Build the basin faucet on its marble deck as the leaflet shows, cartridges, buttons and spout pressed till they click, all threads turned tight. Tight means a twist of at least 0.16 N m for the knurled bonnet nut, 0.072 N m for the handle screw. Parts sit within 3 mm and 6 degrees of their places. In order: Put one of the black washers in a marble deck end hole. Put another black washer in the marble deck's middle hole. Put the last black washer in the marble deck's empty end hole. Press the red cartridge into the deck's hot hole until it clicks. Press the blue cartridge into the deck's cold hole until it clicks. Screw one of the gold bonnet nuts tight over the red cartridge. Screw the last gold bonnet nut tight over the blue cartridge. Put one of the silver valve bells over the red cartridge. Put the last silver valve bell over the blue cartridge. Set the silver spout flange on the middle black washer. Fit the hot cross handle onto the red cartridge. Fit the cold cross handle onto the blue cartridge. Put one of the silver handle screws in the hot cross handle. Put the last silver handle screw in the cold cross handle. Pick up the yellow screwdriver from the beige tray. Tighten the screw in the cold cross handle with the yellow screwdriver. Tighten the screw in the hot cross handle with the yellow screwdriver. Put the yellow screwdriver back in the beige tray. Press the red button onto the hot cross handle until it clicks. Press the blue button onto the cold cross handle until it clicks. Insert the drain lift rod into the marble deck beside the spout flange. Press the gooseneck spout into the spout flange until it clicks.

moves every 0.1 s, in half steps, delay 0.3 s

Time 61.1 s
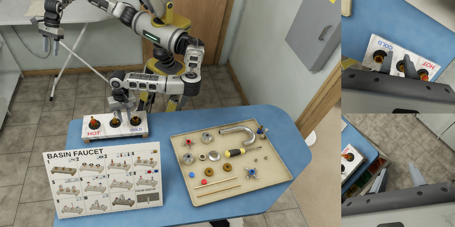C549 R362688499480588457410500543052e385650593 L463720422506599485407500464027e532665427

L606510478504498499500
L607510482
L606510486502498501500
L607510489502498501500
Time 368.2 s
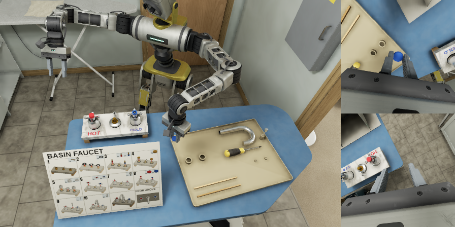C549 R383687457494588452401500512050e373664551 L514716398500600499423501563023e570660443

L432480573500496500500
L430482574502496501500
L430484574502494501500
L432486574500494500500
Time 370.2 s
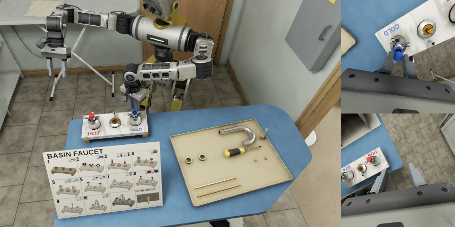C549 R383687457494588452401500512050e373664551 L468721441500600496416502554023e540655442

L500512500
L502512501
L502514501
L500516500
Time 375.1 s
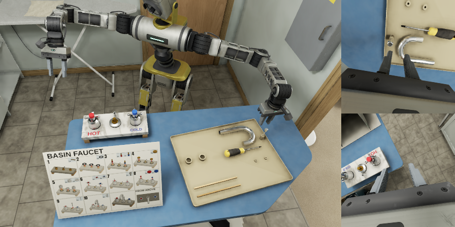C549 R383687457495588452401500512050e373664551 L628727429499600500402499478029e623685500

L503502499
hold
hold
hold
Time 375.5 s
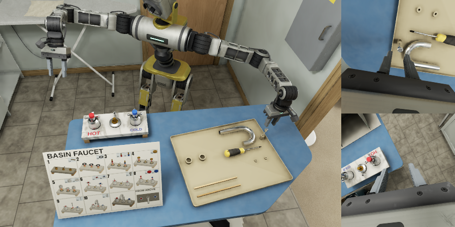C549 R383687457494588452401500512050e373663551 L633730429500600500403500476029e623685500

L497516497
L492532493502502501500
L494540494
L497538495
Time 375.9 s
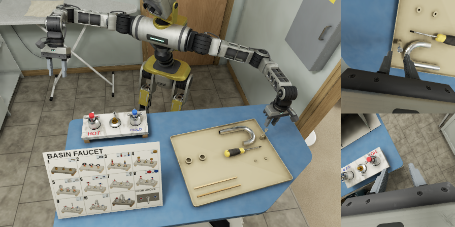C549 R383687457494588452401500512050e373663551 L633730429500600500403500476029e623685500

L501530498
L500520500
hold
L500502500
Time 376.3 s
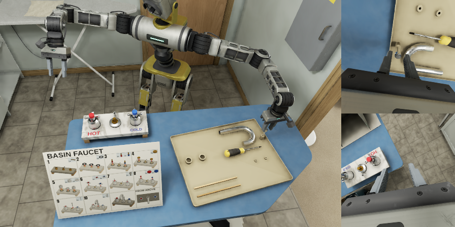C549 R383687457494588452401500512050e373663551 L632738428500600501403500477029e623684499

L500500500
L500500500498500499481
hold
hold
hold
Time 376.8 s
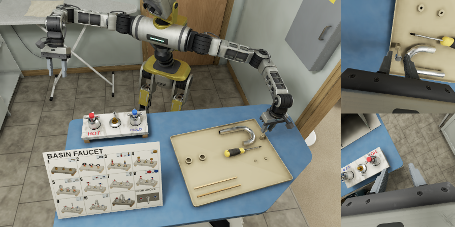C549 R383687457494588452401500512050e373663551 L632740428500600501403500477029e623684499

hold
L500500500500500500494
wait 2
L500478500
L498452499e499506497
L491428503502502501500
L477414507
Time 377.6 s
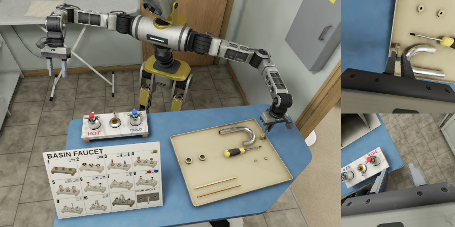C549 R383687457494588452401500512050e373663551 L632740428500600500403500477014e623684500

L448428517500504500500
L420454525500506500500
L406476530502506501500e505490518
L400486530502508501500e505484516
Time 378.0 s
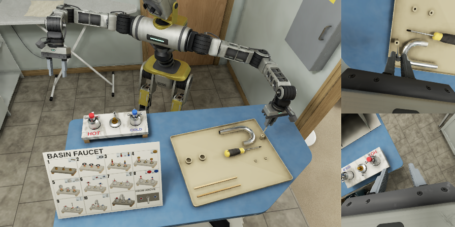C549 R383687457494588452401500512050e373664551 L629726429500600500403500477014e623684499

L397490532501508503500e505482512
L397492532501508503500
L397492532501508503500
L397490532499508502500
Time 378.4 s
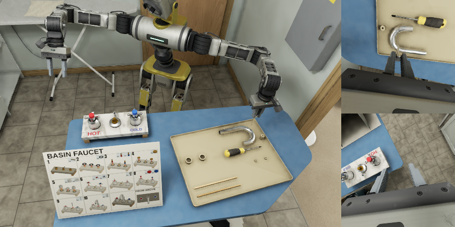C549 R383687457494588452401500512050e373663551 L610719434501600500402501482014e623683503

L395490533499506502500
L395490533502506501500
L395492531502508501500
L396492529501508503500
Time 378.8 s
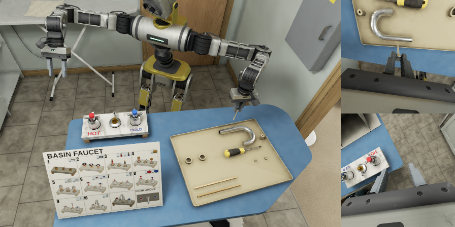C549 R383687457494588452401500512050e373664551 L591717440500600500401500488014e623680501

L396490527501508503500
L395490525501508503500
L392490522502508501500
L393490520502508501500e441460409
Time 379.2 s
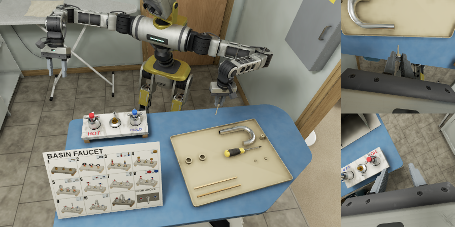C549 R383687457494588452401500512050e373664551 L566714447501600499400501493014e621676490

L394490516499508502500e429454414
L394490514499506502500e421454420
L393490511501506503500e407458423
L393490507499508502500e405464431
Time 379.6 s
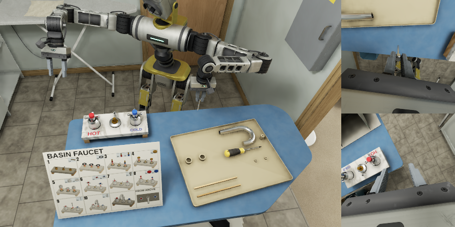C549 R383687457494588452401500512050e373664551 L543712451501600500400501500014e611670471

L394490503500508500500e398468439
L394490501502508501500e394470451
L393490499501508503500
L394490497499506502500
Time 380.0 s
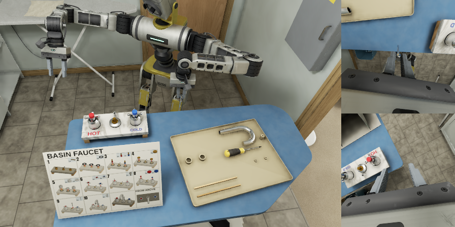C549 R383687457494588452401500512050e373664551 L520709453501600499400501505014e592660454

L394490497499506502500
L394488497499508502500
L394488495499508502500
L394490495499508502500
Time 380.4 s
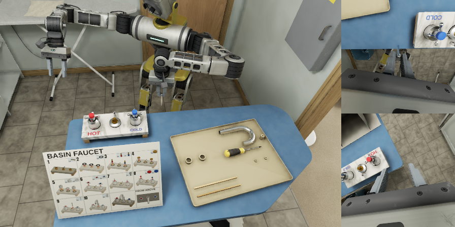C549 R383687457494588452401500512050e373663551 L497707452501600500401501510014e569655444

L392490494499508502500
L393490492498508499500
L395492493498506499500
L399498494499506502500
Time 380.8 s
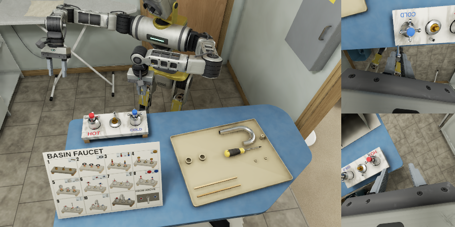C549 R383687457494588452401500512050e373663551 L474705451500600500401500516014e546653443

L413522495499506502500
L432546495499506502500
L462552494
L485540493
